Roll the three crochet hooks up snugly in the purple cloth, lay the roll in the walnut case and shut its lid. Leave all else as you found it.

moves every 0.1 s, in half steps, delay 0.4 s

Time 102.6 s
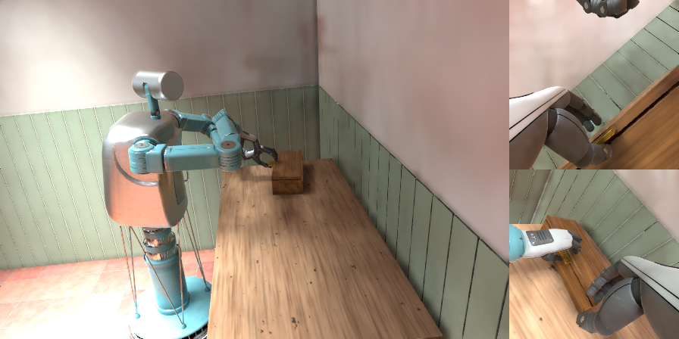C522 R481651652500600500595500532029t516524624i521568625m504568626e466617573 L506673685576564492436576507032t515477624i521430626m504429625e421637752

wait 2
L479500503t500499499
L459496505
L459478505501500510500t501499499
L474458505502500523500t501500500
L490442501503500533500t500501500
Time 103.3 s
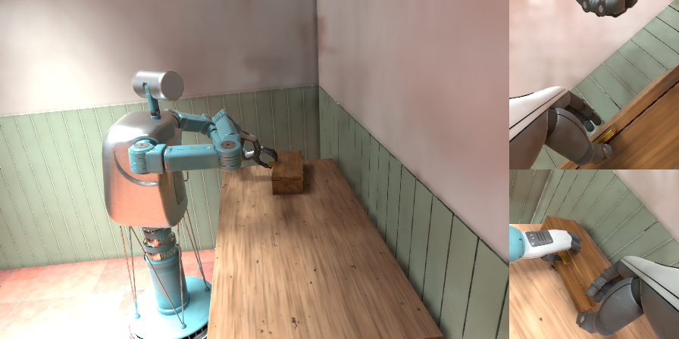C522 R481651652500600500595500532029t516524624i521568625m504568626e466617573 L506673685576564492436576507033t514477625i521430626m504429625e421637752

L500436500504500535500t500501500
L503438499505500534500
L501448498503500530500e516454501
L499470497500500519500e513468498
L501490498500500507500
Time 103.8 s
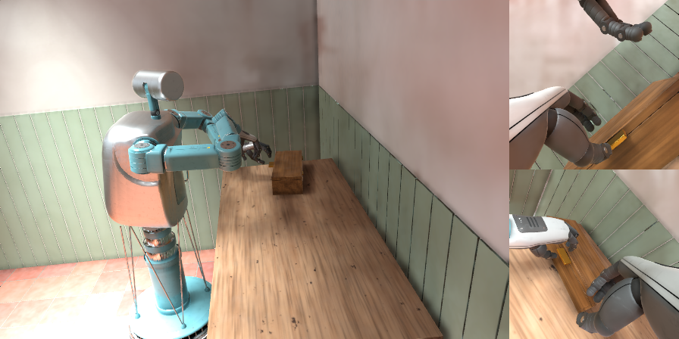C522 R481651652500600500595500532029t516524624i521568625m504568626e466617573 L498666686566574493426567508032t515476624i521430626m504429625e417630756

R500500500
hold
hold
hold
hold
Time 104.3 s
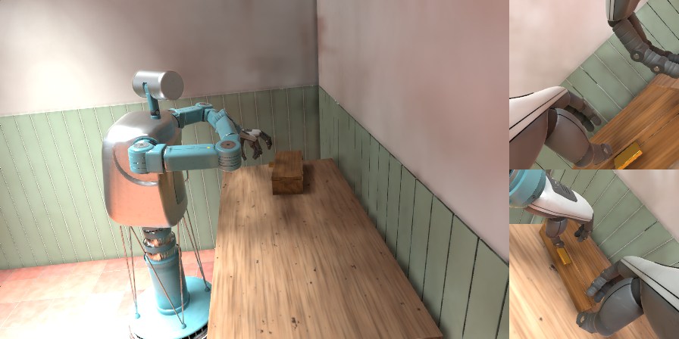C522 R481651652500600500595500532029t516524624i521568625m504568626e466617573 L498656685550587495414550509032t515477624i521430626m504429625e420621757

hold
hold
hold
hold
hold
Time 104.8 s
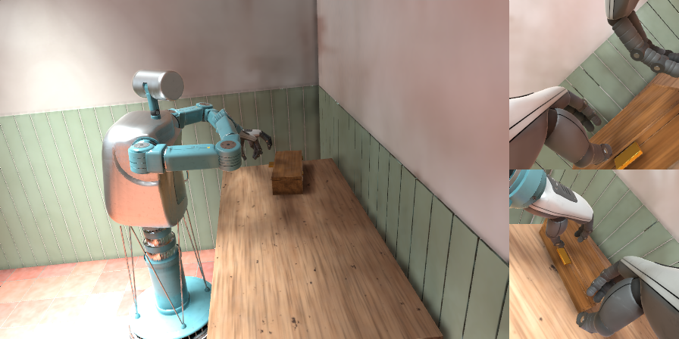C522 R481651652500600500595500532029t516524624i521568625m504568626e466617573 L498656685550587495414550509032t515477624i521430626m504429625e420621756

hold
hold
hold
hold
hold
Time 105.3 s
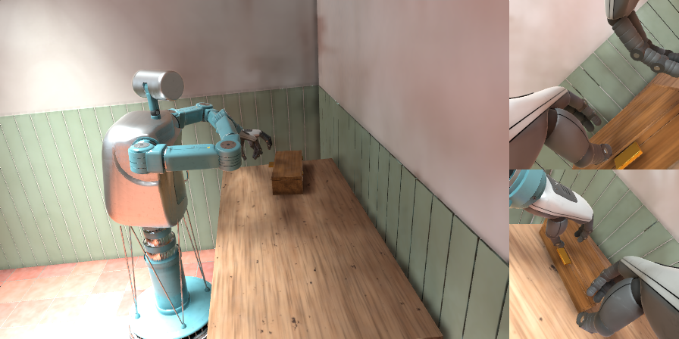C522 R481651652500600500595500532029t516524624i521568625m504568626e466617573 L498656685550587495414550509032t515477624i521430626m504429625e420621756

done
